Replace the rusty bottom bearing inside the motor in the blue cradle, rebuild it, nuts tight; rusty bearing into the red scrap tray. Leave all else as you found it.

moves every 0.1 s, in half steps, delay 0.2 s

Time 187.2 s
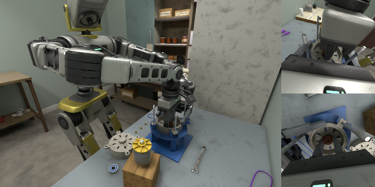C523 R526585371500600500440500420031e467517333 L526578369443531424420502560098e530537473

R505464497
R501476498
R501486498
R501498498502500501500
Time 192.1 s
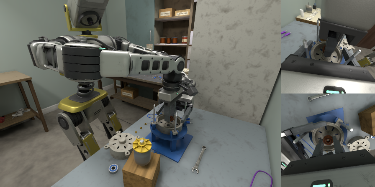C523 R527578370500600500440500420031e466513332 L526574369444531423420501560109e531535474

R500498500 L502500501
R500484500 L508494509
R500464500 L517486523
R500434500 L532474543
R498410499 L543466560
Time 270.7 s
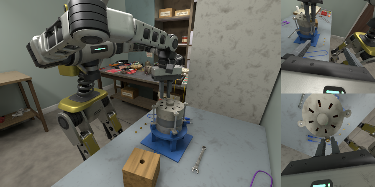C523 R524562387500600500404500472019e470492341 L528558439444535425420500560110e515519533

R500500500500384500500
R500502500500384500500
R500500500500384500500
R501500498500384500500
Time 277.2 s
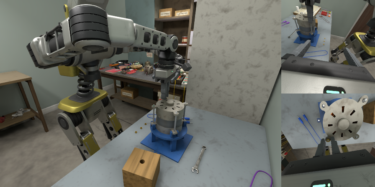C523 R524562387500600500450500413019e470496340 L528558439444535425420500560110e515519533

R500500500500384500500
R500500500500384500500
R500500500500384500500
R500500500501384498500
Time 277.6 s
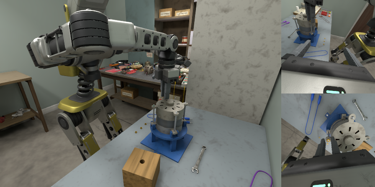C523 R524562387500600500544500410019e470499339 L528558439444535425420500560110e515519533

R500502500500384500500
R500500500500384500500
R502500501500386500500e500502500
R500500500500386500500
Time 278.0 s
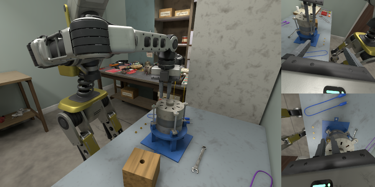C523 R524562387500600500597500476019e471502339 L528558439444535425420500560110e515519533

R500500500500384500500
R500500500500384500500
R500500500500384500500
R500500500500384500500
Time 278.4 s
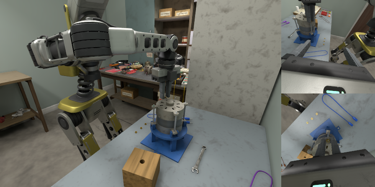C523 R524562387500600500581500559019e471503338 L528558439444535425420500560110e515519533

R500500500500384500500
R500500500500410500481
R500500500500458500500
R502500501500490500500
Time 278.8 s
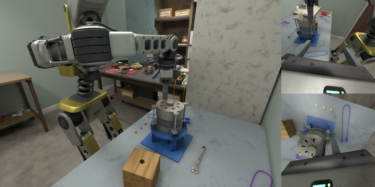C523 R524562387500600500507500600019e471505338 L528558439444535425420500560110e515519533

hold
R502500501500526500500
R502500501500572500500e500488503
R502500501500604500500
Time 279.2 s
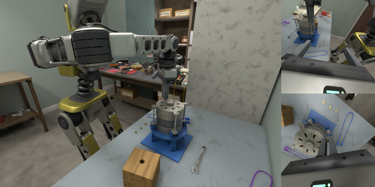C523 R524562387500600500488500599009e471506338 L528558439444535425420500560110e515519533

R502500501500616500500
R500500500500616500500
R500500500500616500500
R500500500500616500500
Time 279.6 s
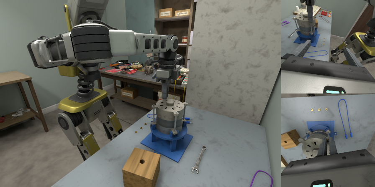C523 R524562387500600500553500585009e471504338 L528558439444535425420500560110e515519533

R500500500500616500500
R500500500500616500500
R500500500500616500500e500486503
R500500500500616500500
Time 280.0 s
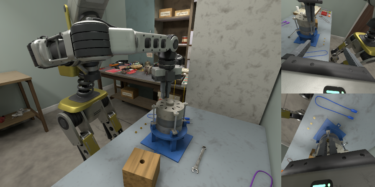C523 R524562387500600500599500514009e471503339 L528558439444535425420500560110e515519533

R500500500500616500500
R499500502500614500500
R499500502499614502500
R499500502499616502500
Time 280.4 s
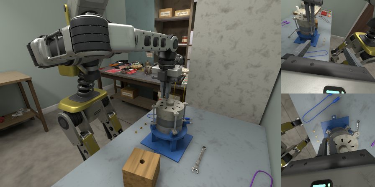C523 R524562387500600500574500433009e470500339 L528558439444535425420500560110e515519533

R499500502500616500500e499484504
R499500502500616500500
R499500502500616500500
R499500502502616501500
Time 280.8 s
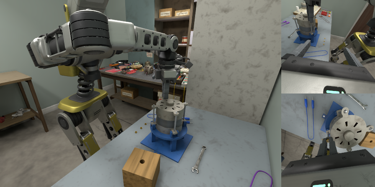C523 R524562387500600500496500400009e470498340 L528558438444535425420500560110e515519533

R499500502502616501500e498480506
R499500502500614500500
R499500502500614500500
R499500502500616500500
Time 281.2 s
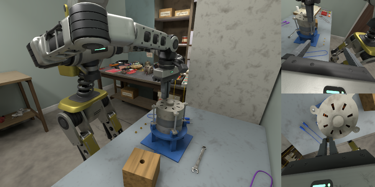C523 R524562387500600500428500430009e470494341 L528558438444535425420500560110e515519533

R499500502500616500500
R500500503500590500500
R500500503502544501500
hold
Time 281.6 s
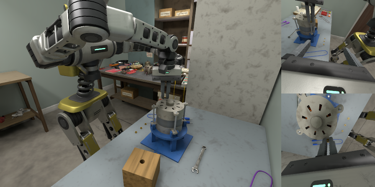C523 R524562387500600500401500510009e470490342 L528558438444535425420500560110e515519533

hold
R500500503500498500510
hold
hold
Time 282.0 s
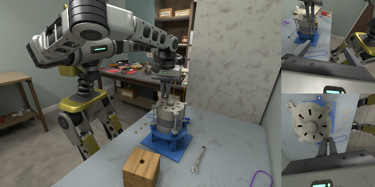C523 R524562387500600500408500540009e470490343 L528558438444535425420500560110e515519533

hold
R500500497500492500500
R498500499500454500500
R500500500500412500500
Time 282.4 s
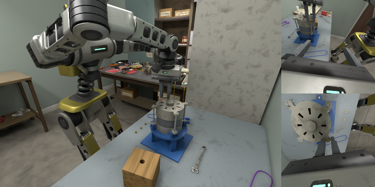C523 R524562387500600500408500539019e470490343 L528558439444535425420500560110e515519533

R500500500500394500500
R500500500500390500500
R500500500500388500500
R500500500500388500500
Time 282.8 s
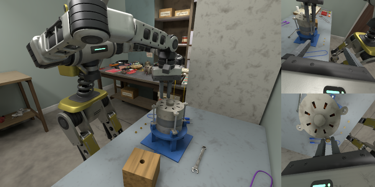C523 R524562387500600500401500486019e470492342 L528558439444535425420500560110e515519533

R501500498500390500500
R500500500500390500500
R500500500500390500500e500508497
R500500500500388500500
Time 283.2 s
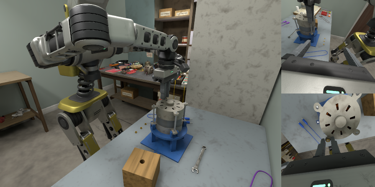C523 R524562387500600500445500417019e470496340 L528558439444535425420500560110e515519533

R500500500500388500500
R500500500500390500500
R500500500500390500500
R500500500500388500500
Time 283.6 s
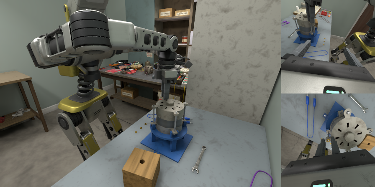C523 R524562387500600500525500403019e470499339 L528558439444535425420500560110e515519533

R500500500500388500500
R500502500500390500500e500506497
R500500500500390500500
R500500500500388500500
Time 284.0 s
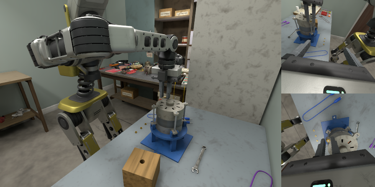C523 R524562387500600500589500454019e471501339 L528558439444535425420500560110e515519533

R500500500500388500500
R500500500500396500481
R500500500500436500500
R500500500500478500500
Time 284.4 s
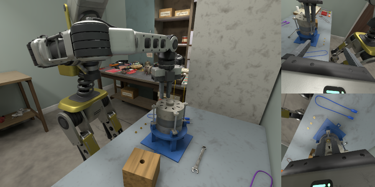C523 R524562387500600500594500535019e471503338 L528558439444535425420500560110e515518533

hold
R500500500500508500500
R500500500500546500500
R500500500500588500500e500490503
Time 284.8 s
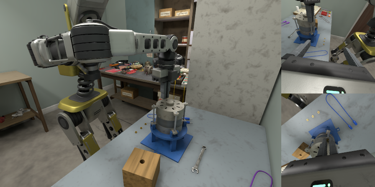C523 R524562387500600500580500560009e471504338 L528558439444535425420500560110e515518533

R500500500502608501500
R500500500500610500500
R500500500500612500500
R500500500500612500500
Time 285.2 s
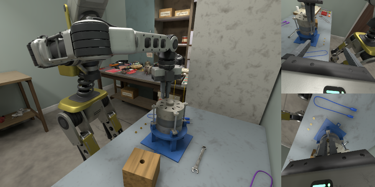C523 R524562387500600500600500510009e471502339 L528558439444535425420500560110e515519533

R500500500500610500500e499482504
R499500502500610500500
R497500500500612500500
R497500500500610500500
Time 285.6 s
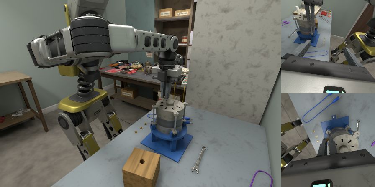C523 R524562387500600500580500440009e471500339 L528558439444535425420500560110e515519533

R497500500500610500500
R499500502502612501500
R499500502502612501500
R497500503500610500500
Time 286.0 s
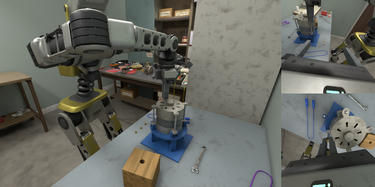C523 R524562387501600500499500400009e470498340 L528558439444535425420500560110e515519533

R497500503500610500500
R497500503502610501500e499482507
R497500503502610501500
R497500503502612501500
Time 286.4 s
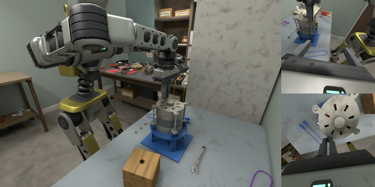C523 R524562386501600500425500434009e470495340 L528558438444535425420500560110e515519533

R499500504502612501500
R499500504500602500500
R500500503500564500500
hold
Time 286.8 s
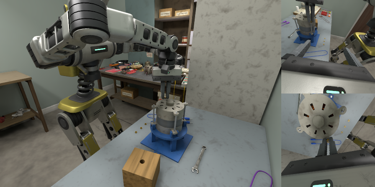C523 R524562386500600500401500512009e470491342 L528558438444535425420500560110e515519533

hold
hold
R500500503503500500510
hold
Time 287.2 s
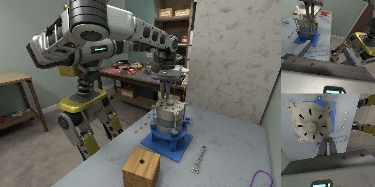C523 R524562386500600499408500539009e470490343 L528558438444535425420500560110e515519533

hold
hold
R500492500500496500500
R500480500500490500500
R488470498500468500500
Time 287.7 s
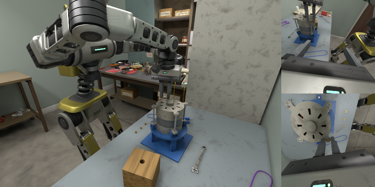C523 R524562387500600500408500539019e470490342 L528558439444535425420500560110e515519533

R470468498500432500500
R457474498498408499500
R449484496498402499500
R447492494500400500500
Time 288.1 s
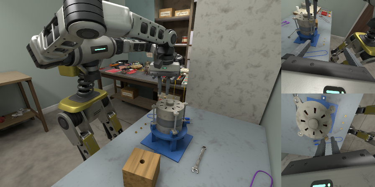C523 R521557387500600501401500513019e467488340 L528558439444535425420500560110e515519533

R446496496500400503500
R446502496499400502500e475506471
R447510497500400500500e477506475
R453522497500400500500
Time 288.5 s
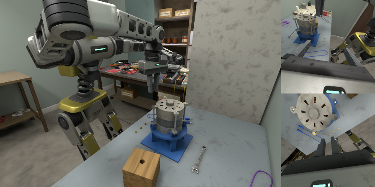C523 R510554386500600500419500442019e461489333 L528558439444535425420500560110e515519533

R459534496500400500500
R466542497500400500500
R473548498500400500500
R480552499500400500500
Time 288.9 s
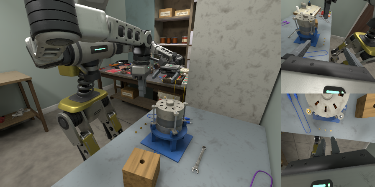C523 R500558385500600500472500404019e457493327 L528558439444535425420500560110e515519533

R484552500500400500500e501530493
R486552498500400500500e501526496
R487554500500400500500e503528497
R491556498500400500500e504528498
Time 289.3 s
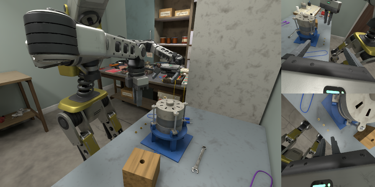C523 R494570385500600500554500416019e457501325 L528558439444535425420500560110e515519533

R494554500500398500500
R494554500500398500500
R496554499500400500500
R498554499500400500500
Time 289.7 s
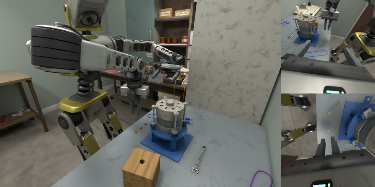C523 R492582385500600500597500477019e457507324 L528557439444535425420500560110e515519533

R497556500500400500500e510518506
R499550502500414500500
R500540500500438500500
R500526500500464500500
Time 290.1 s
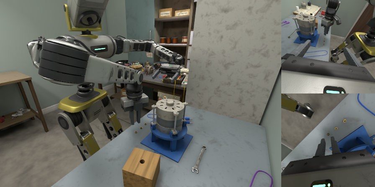C523 R491594384500600500587500550019e459512325 L528558439444535425420500560110e515518533

R500510500
hold
R500500500500500500500
hold
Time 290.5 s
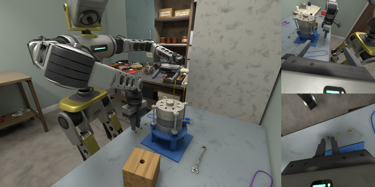C523 R491600384500600500567500574019e461515327 L528558439444535425420500560110e515518533

hold
R500510500
R498522499
R498528499
R501526498
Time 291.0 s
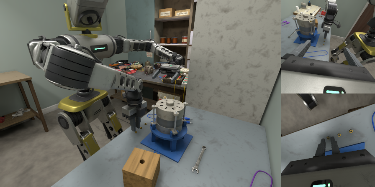C523 R491602384500600500567500574019e461515327 L528558439444535425420500560110e515518533

R500516500
R500504500
hold
R500500500500500500481
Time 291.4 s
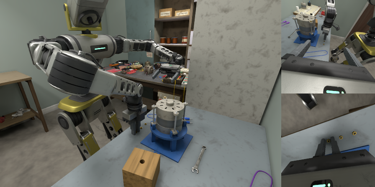C523 R491606384500600500567500574019e461519327 L528558439444535425420500560110e515518533

hold
hold
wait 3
R502484501500498500500
R502464501500496500500
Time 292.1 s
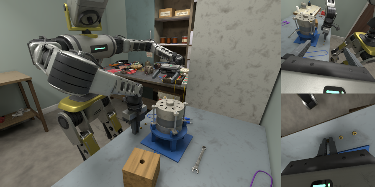C523 R491606384500600500567500574009e461519327 L528558439444535425420500560110e515518533

R501434498500486500500
R504408495500478500500
R511386491500472500500
R516376487500468500500
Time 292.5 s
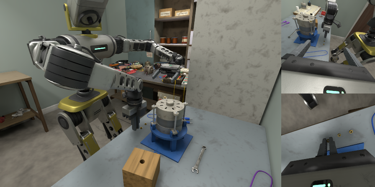C523 R492598384500600500563500577009e460514326 L528558439444535425420500560110e515518533

R528376479500466500500e475432495
R540384468499466502500
R560404454499466502500
R579426438500466500500
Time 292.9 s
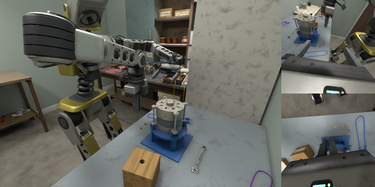C523 R495572381501600500544500590009e455499324 L528558439444535425420500560110e515518533

R594454427500466500500
R597478423500466500500
R592498429498468499500e532510522
R579510438498474499500
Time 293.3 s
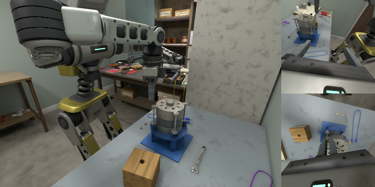C523 R509556371500600501523500597009e454495325 L528558439444535425420500560110e515519533

R549520461498482499500
R524526481498490499500
R508518494
R503508500
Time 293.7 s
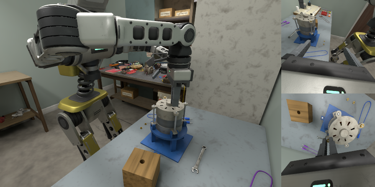C523 R527556356499600501500499600009e461498329 L528558439444535425420500560110e515519533

hold
hold
R497506500
R497510500
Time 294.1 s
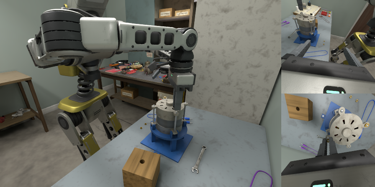C523 R529558355500600500498500600009e461499329 L528558439444535425420500560110e515519533

R498512499
R500512500
R500512500
R500510500500506500500
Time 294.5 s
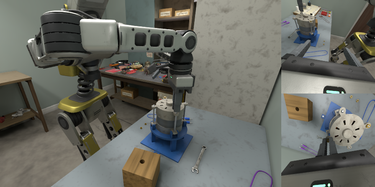C523 R528560355500600500499500600009e461500329 L528558439444535425420500560110e515519533

R500506503500546500500
R500504503500590500500
R500504503500610500500
R500504503500614500500e502490504
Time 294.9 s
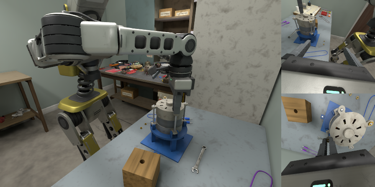C523 R528561355500600500505500600009e461501329 L528558439444535425420500560110e515519533

R500504503500614500500
R500504503500614500500
R500504503502614501500e503490505
R502504501502614501500
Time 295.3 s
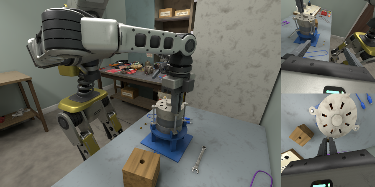C523 R529561355500600500582500557009e461499329 L528558439444535425420500560110e515519533

R500504500500616500500
R500504500500616500500
R500504500500614500500e500486506
R500504500500614500500
